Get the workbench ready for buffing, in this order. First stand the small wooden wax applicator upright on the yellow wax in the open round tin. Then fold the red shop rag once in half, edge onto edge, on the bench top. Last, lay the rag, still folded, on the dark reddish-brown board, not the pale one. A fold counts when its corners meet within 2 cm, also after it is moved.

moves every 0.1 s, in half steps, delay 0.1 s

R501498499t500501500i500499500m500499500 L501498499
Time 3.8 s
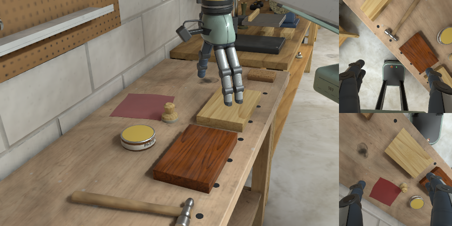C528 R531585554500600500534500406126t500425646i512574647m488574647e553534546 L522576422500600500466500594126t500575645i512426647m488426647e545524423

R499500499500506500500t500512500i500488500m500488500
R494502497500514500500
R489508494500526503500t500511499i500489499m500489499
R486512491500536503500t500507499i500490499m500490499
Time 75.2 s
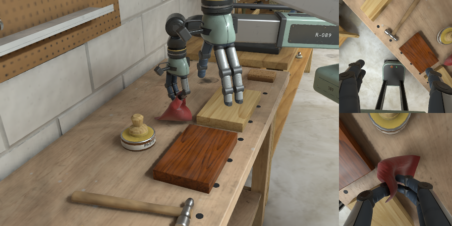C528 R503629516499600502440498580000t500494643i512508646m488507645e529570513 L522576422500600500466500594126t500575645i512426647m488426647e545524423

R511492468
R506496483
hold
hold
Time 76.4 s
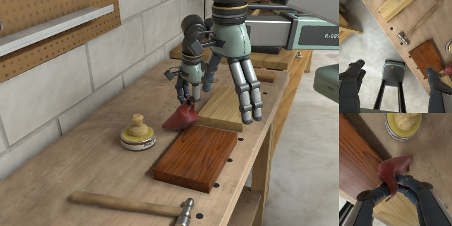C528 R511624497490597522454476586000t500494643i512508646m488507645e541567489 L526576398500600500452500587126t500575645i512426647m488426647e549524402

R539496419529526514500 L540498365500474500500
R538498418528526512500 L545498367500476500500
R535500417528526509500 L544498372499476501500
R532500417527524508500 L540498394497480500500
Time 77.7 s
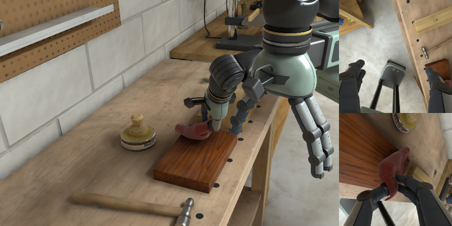C528 R523624468491582557485443580000t500494643i512508646m488507645e550575447 L538575363500600500433500574126t500575645i512426647m488426647e558524373

hold
hold
L500496503
hold
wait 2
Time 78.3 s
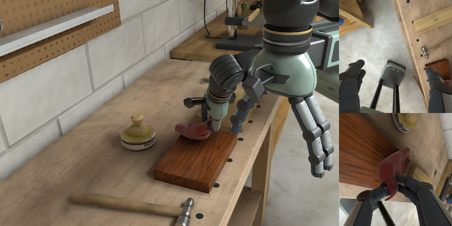C528 R523624468491582557485443581000t500494643i512508646m488507645e550575447 L537575364500600500433500575126t500575645i512426647m488426647e558523374

R499496501503494503500
R499494501507486504500
R497492500513474505500
R499490499515466505500
R499488499517460506500
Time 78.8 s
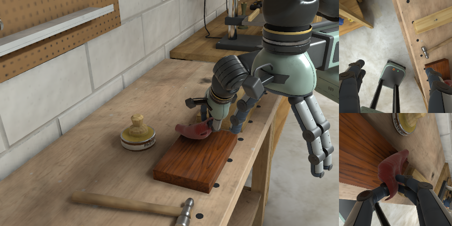C528 R522623468483579559479439576000t500494643i512508646m488507645e554576446 L537575364500600500433500575126t500575645i512426647m488426647e558523374

R499488499518458508500
R499490501517458509500
R499492501514458509500
R497494503511458509500
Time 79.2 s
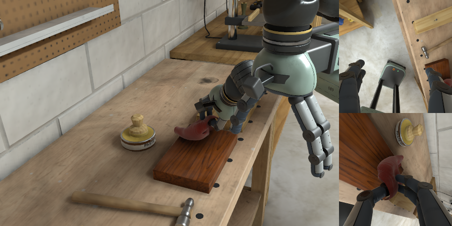C528 R522621468465572560464430562000t500494643i512507646m488506645e564578447 L537575364500600500433500575126t500575645i512426647m488426647e558523374

R498496504510456507500
R498498504510456507500
R498500504507458507500
R498500504507464507500
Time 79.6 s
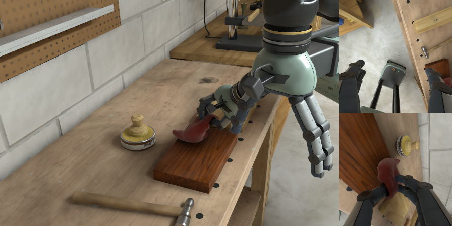C528 R521621468447566553453425547000t500494643i512507645m488506645e574580452 L538575364500600500433500575126t500575645i512426647m488426647e558523374

R500500503504472504500
R499498501503484503500
hold
hold
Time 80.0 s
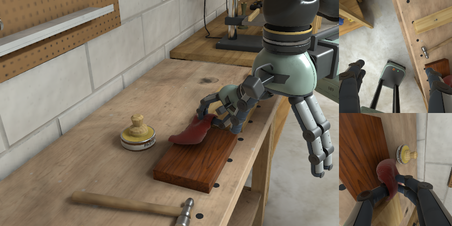C528 R520621468438563546449423537000t500494643i512507645m488506645e578581456 L538575364500600500433500575126t500575645i512426647m488426647e558523374

hold
hold
hold
R501500501
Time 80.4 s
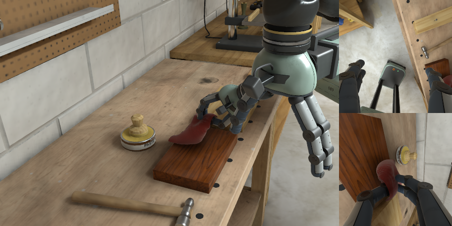C528 R520621468437563546449422537000t500494643i512507645m488506645e578581456 L538575364500600500433500575126t500575645i512426647m488426647e558523374

R500500503
hold
hold
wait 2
R500498497500492497500
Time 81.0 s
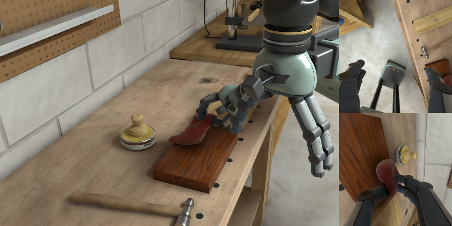C528 R520621469437563546449422537000t500494643i512507645m488506645e578582456 L538575364500600500433500575126t500575645i512426647m488426647e558523374

R499498493497484494500
R497498489497472491500
R496498484495464489500
R498500483496458487500
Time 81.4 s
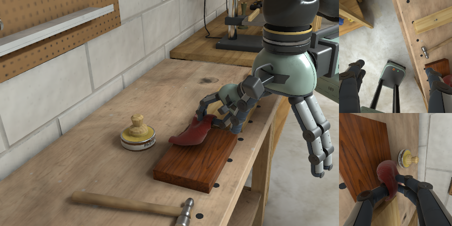C528 R520621467435567536441426531000t500494643i512507645m488506645e580580460 L538575364500600500433500575126t500575645i512426647m488426647e558523374

R496500482493456487500
R496498482493456487500
R496498482493458487500
R496498484495464489500
